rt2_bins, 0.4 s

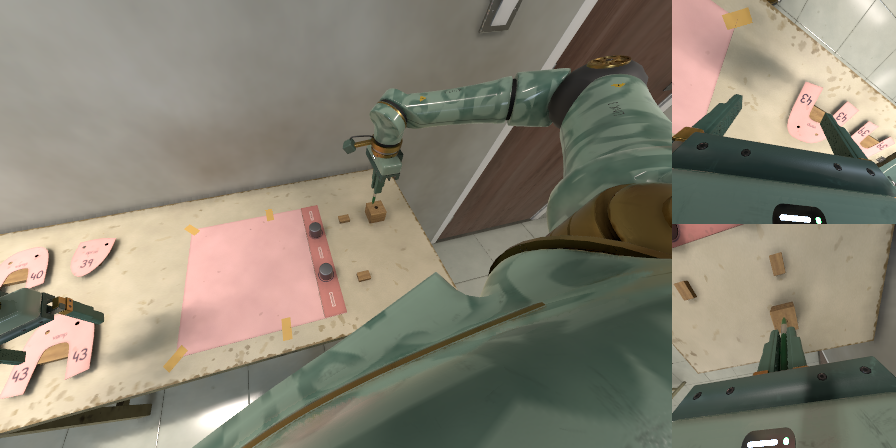R 436 -386 138, 1 1 -100, 94 -33 1, 10. L 458 338 139, 0 0 -100, 0 100 0, 110. Base. Head -33 54. Camera 114 -40 600, 49 -32 -81, -55 -84 0

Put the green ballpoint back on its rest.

0 122 121 128 128 128 128 255 128 128 128 128 128 128 0 128 128 128 128 128
